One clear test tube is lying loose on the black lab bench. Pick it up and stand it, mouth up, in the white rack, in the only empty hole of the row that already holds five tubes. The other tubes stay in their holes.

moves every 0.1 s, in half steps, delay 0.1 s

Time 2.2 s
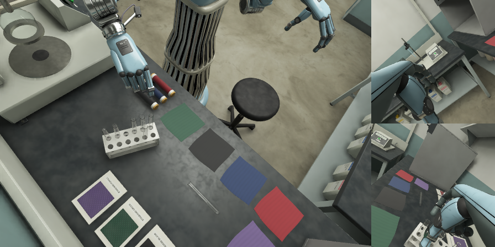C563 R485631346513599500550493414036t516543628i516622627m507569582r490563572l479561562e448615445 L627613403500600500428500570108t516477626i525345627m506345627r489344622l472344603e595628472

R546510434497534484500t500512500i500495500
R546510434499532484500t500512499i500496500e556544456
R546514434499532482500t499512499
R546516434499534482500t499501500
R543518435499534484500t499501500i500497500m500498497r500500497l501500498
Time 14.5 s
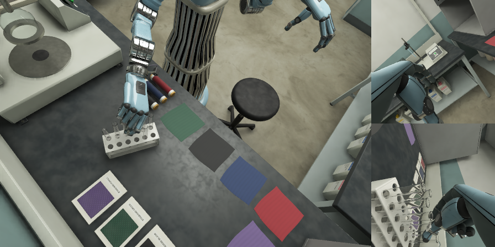C563 R472650319443577471534491406013t517562628i516611628m507572577r491561568l479560560e476637438 L627613403500600500428500570108t516477626i525345627m506345627r489344622l472344603e595628472

R502494500t499504498r500501502l501501502
R502482500r500501502l501501502
R502468502m500499501
R501456508t499502500
R506452521e498498500
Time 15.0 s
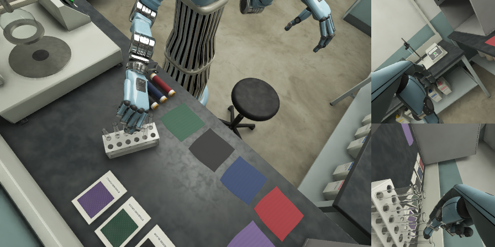C563 R472646319443577471534491407008t517566627i516611628m507570581r491563571l480561563e475636437 L627613403500600500428500570108t516477626i525345627m506345627r489344622l472344603e595628472

R515456537t499501500e503504514
R524462552e502508526
R527470562e501510536
R525480560
R518488548
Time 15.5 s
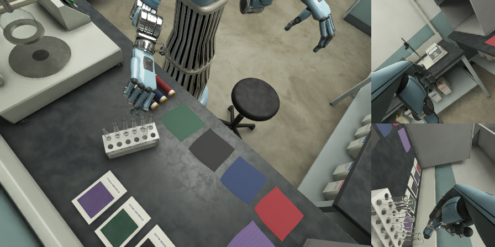C563 R478635332443577471534490407007t517567627i516611628m507570581r491563571l480561563e475637442 L627613403500600500428500570108t516477626i525345627m506345627r489344622l472344603e595628472

R512494529
R505498512
hold
hold
R489502489496500500500t499497500i500503500
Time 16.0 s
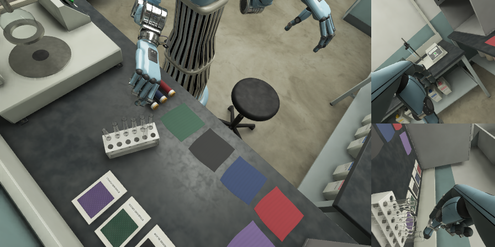C563 R480634337443577471534491406007t517567627i516611628m507570581r491563571l480561563e476638447 L627613403500600500428500570108t516477626i525345627m506345627r489344622l472344603e595628472

R474506476490500497500
R463516465486500495500
R461526461486500495500t500499500
R471542463486500495500
R482554470488498497500
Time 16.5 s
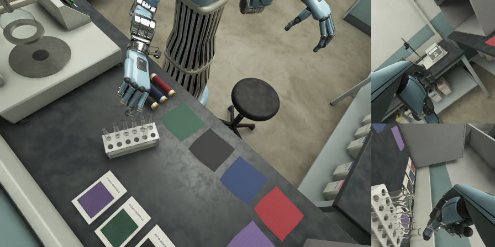C563 R472638329445576464534481408011t517564627i516614628m507569581r491563571l480561563e475638447 L627613403500600500428500570108t516477626i525345627m506345627r489344622l472344603e595628472

R492556481
R499550490498500500500
R503536492
R502524494
R500512498
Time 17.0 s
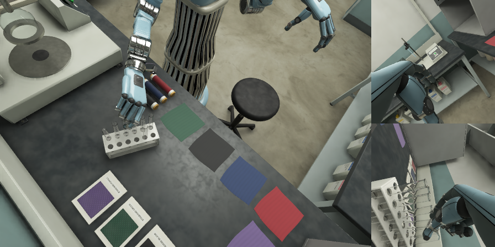C563 R471651324446575461534477409012t518564627i516614628m507569581r491563571l480561563e478639449 L627613403500600500428500570108t516477626i525345627m506345627r489344622l472344603e595628472

hold
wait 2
Rt499505500i500495500
hold
Ri500495500
Rt499504501i500495500
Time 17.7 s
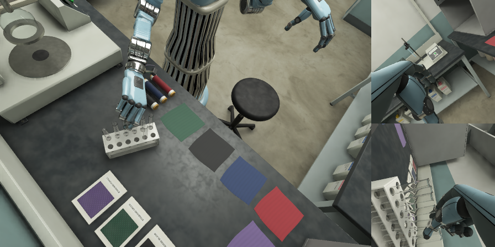C563 R470652324446575461534477409007t517567627i516610628m507569581r491563571l480561563e478640449 L627613403500600500428500570108t516477626i525345627m506345627r489344622l472344603e595628472

Rt499506499i500495500m499500500
Ri500495500
Ri501495500
Rt500502499i501495499m500500501
Ri500495500
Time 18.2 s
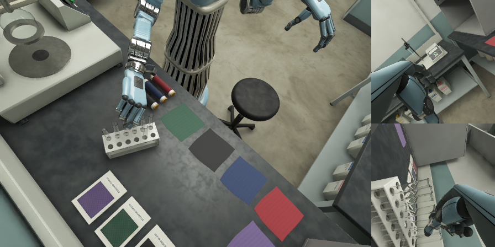C563 R470652324446575461534477409000t517572627i516606628m506569581r491563571l480561563e478640449 L627613403500600500428500570108t516477626i525345627m506345627r489344622l472344603e595628472

Ri500495500
Rt499498501i500495500
Ri500499500
Rt498498500i500497499m500501499l501500499
Rt499503500i501494498m501500497r500500497l501500497
Rt500505499i501492498m501499496r500499496l501500496
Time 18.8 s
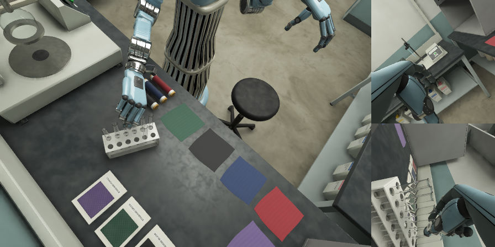C563 R471652324446575461534477409000t517570627i517604628m506568581r491563571l480561563e478640449 L627613403500600500428500570108t516477626i525345627m506345627r489344622l472344603e595628472

Rm501499496r500500496
Rt500507498i501492499m500499496r499500496l501500497
Rt500507497m500499496r499500496l501500497
R500498498502500500500m500499496r499500496l500500497
R500494494510500501500m500499496r500500496l500500497
